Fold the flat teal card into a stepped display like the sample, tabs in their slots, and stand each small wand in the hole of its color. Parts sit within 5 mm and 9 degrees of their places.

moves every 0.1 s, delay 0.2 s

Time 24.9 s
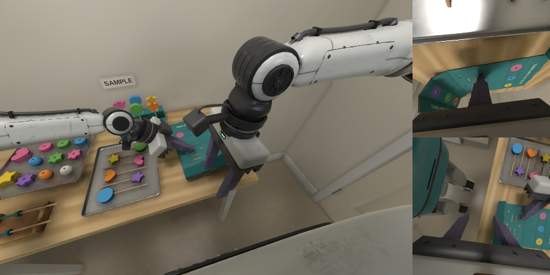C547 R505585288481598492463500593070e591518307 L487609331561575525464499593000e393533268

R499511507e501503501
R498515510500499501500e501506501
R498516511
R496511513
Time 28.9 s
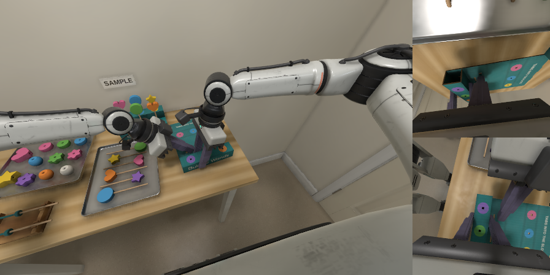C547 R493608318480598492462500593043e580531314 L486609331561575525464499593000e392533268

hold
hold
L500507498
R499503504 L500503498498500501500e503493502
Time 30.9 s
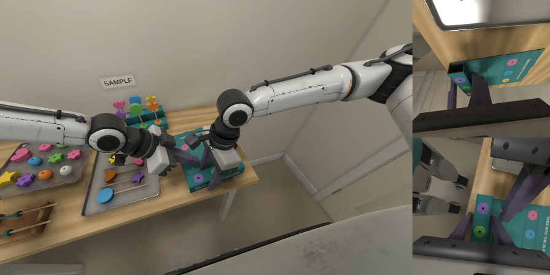C548 R500609301480598492462500593057e587529311 L492602313559577525462499593000e397510265

R500493500 L500500500
R500486501
R500478503
R501473508500500500524
R504475524500500499500
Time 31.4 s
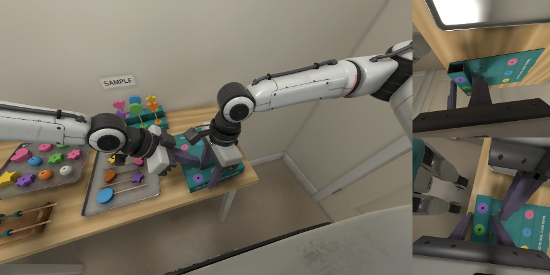C548 R500606301480598492462500593057e588527311 L492602313559577525463499593000e397510265

R505482540501500497500
R501488548501500496500
R493493549501500495500e478494507
R481499547501500494500e460494511
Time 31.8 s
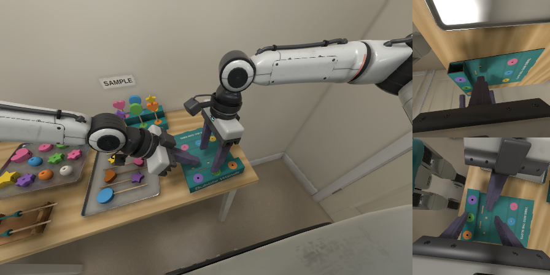C548 R502595314483598492462501593081e588524310 L492602313559577525462499593000e397510265

R470503544502500492500
R465506542502500491500
R466507541502500491500
R472513534502500493500
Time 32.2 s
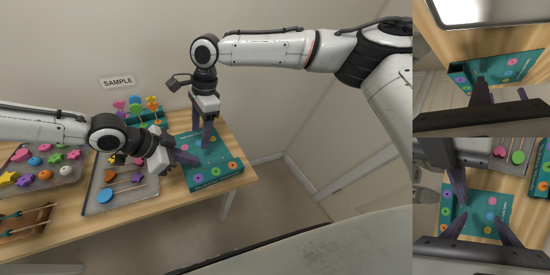C548 R492594334493599493462504593081e571522314 L492602313559577525462499593000e397510265

R480518527502500496500
R489516518
R495512510
R498507504501500500500
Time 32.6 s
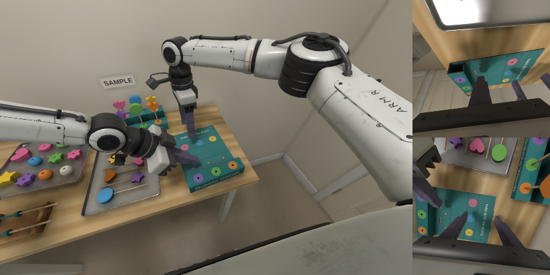C548 R482599347502600493462507592081e546527315 L492602313559577525462499593000e397510265

hold
R500501500
hold
hold
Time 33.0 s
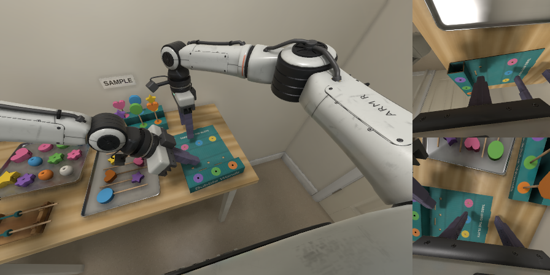C548 R481602350502600494462506592081e543529314 L492602313559577525463499593000e397510265

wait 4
R500505499 L501505501
R500511498 L503510501
R500514499e501503500 L504513501e510499508
R500514499 L502513502499499500500e512499508
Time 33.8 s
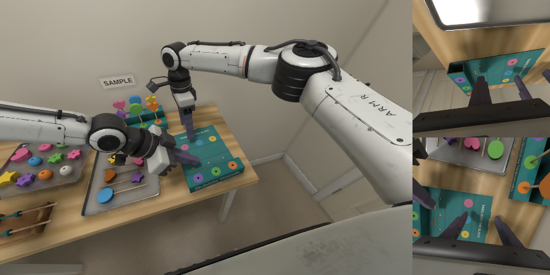C548 R481603349502600494462506592081e543530314 L492603313559577525463499593000e397510266

R500513499 L501511502e509500506
R500512498 L500510501e508500505
R501507497 L500510500e507500505
R503503495 L500511500e507501505
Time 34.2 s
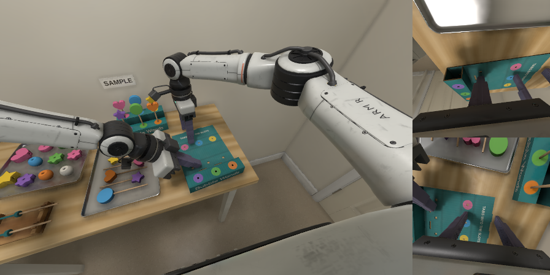C548 R481609349502600494463506593081e543532315 L494608314559577524462500592000e401511269

R503502495 L500512500e507501505
R502501495 Le505501504
R502499495
R502497495
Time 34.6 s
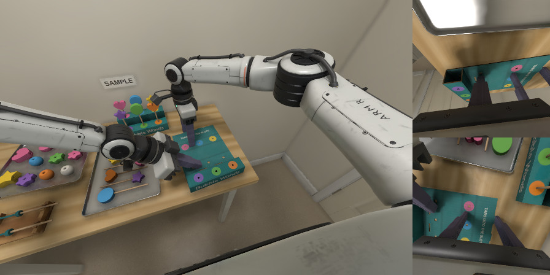C547 R482611348502600495463505593082e545533315 L494609314560576525462500592000e403510270

R502496496
R502496496
R501496496
R501496496
